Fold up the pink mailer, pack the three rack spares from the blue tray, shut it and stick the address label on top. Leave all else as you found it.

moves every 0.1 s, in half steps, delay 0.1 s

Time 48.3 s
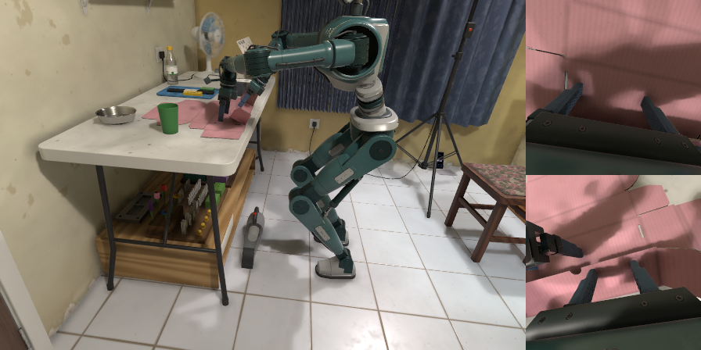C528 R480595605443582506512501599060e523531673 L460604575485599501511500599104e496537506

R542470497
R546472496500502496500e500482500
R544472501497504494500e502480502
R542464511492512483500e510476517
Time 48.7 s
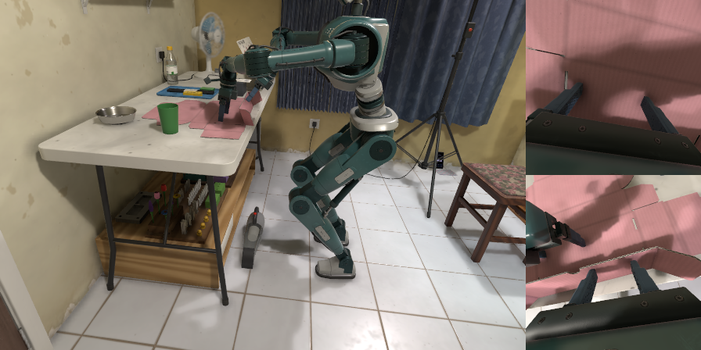C528 R490589604444583506513501599060e523528674 L460604575485599501511500599104e496537506

R535454522487522473460
R513454539482532470500
R484466552480542470500
R454484566481552474500
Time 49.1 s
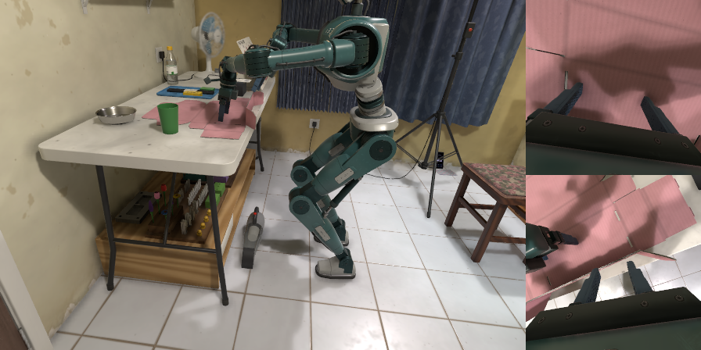C528 R494580610460591506532507595044e527524679 L460604575485599501511500599104e496537506

R434498572483558480500
R423504578486560484500
R423506578488560485500e504500503
R423506576488560485500
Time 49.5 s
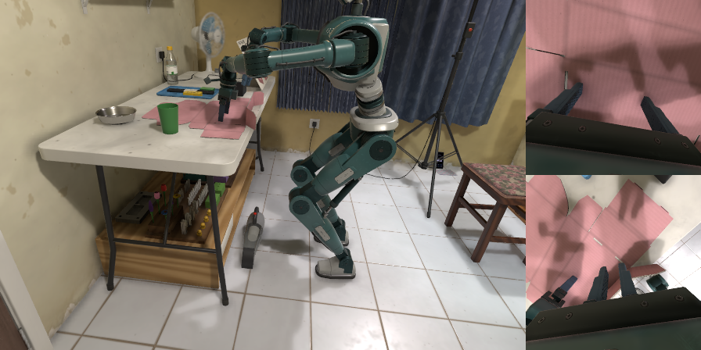C528 R478579628479597509573510568020e532524685 L460604575485599501511500599104e496537506

R424506574486558486500
R424508574486558486500
R424508574488558487500
R428514567488556487500
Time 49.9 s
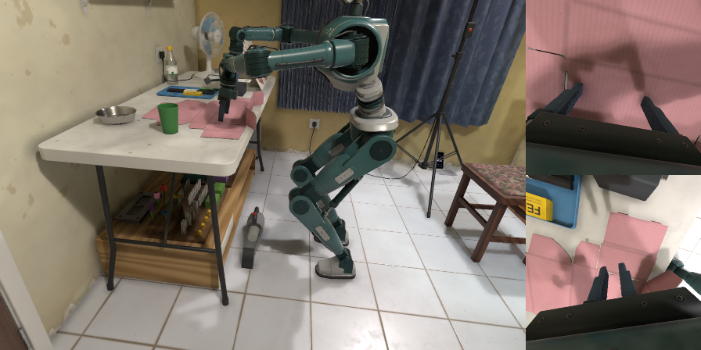C528 R464580642492599505594506534020e530526683 L460604575485599501511500599104e496537506

R435526560489550489500
R455552542493534493500
R474572521498518496500
R489574507e492526487
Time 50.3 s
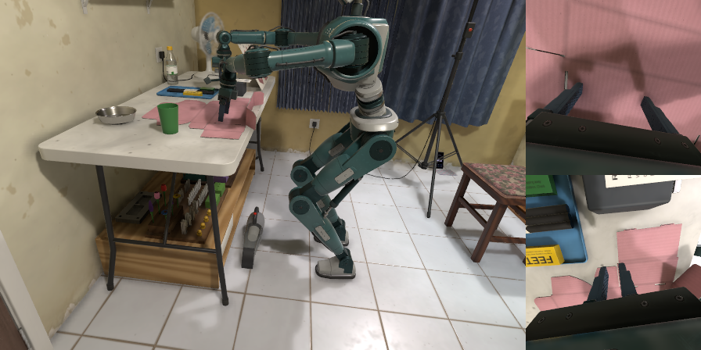C528 R452590653500600499600500502020e524531675 L460604575485599501511500599104e496537506

R494560503
R498536500
hold
R498504500
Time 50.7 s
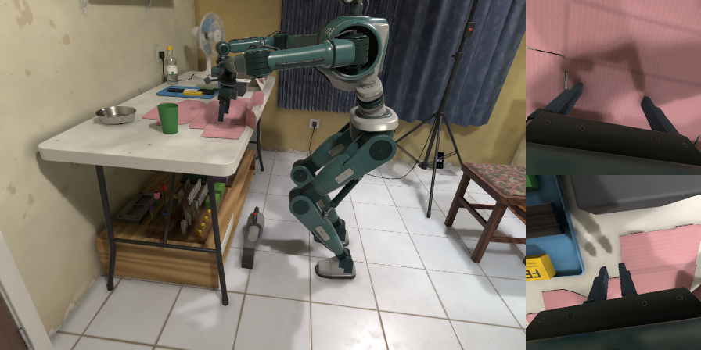C528 R452598653500600500600500502020e524534674 L460604575485599501511500599104e496537506

hold
R498504498
R491512495
R483522490500496500500
R474534487500494500500
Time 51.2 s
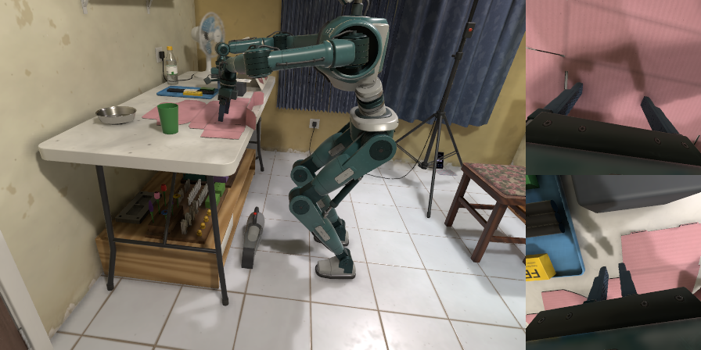C528 R450600652500600500600500503020e522535672 L460604575485599501511500599104e496537506

R472540485500494500500
R481534490
R491524495500498500500
R496516498
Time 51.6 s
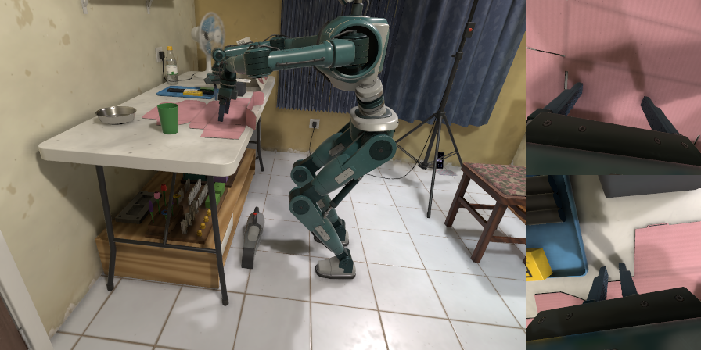C528 R447605650500600500600500506021e519538666 L460604575485599501511500599104e496537506

hold
hold
R496510499
R495504495
R495502489
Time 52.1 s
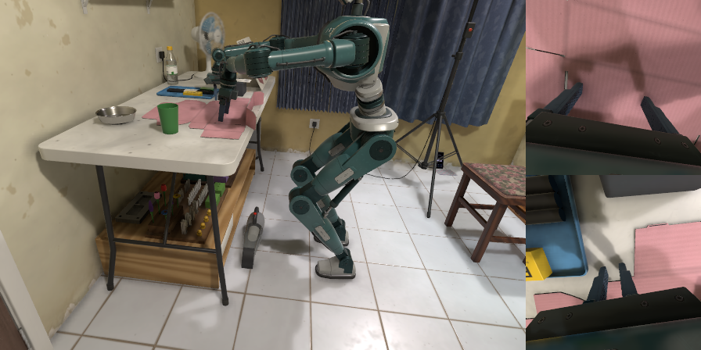C528 R447605650501600501600499506021e519538665 L460604575485599501511500599104e496537506

R494502483
R496502482
R497502490
hold
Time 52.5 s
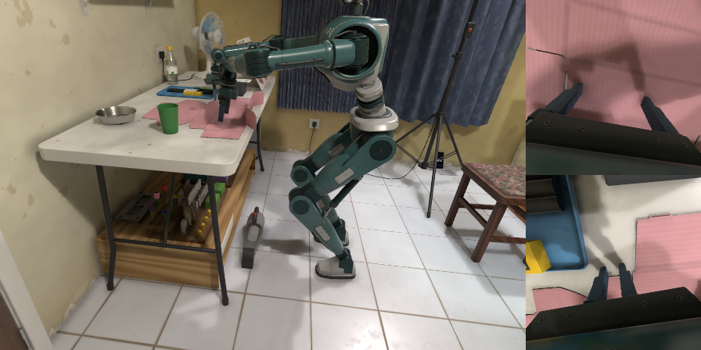C528 R446605647500600500600500506020e518538664 L460604575485599501511500599104e496537506

R498502496
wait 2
R500502496
R499502494
R497502494498500504500
R497502494499498510500
